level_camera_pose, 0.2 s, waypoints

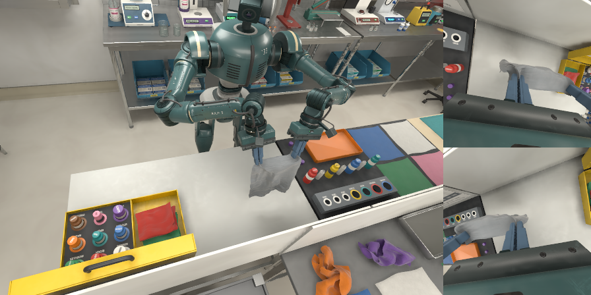R 206 622 459, 27 92 -27, -94 20 -26, 3. L 348 623 498, -8 93 -36, -95 -18 -26, 2. Base. Camera 961, 10 77 63, 99 -13 0
R551656365527592473406520474003 L587656374492593464405482474002 B500500500

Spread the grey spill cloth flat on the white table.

R551656364527592473406520474003 L587656375492593464405482474003
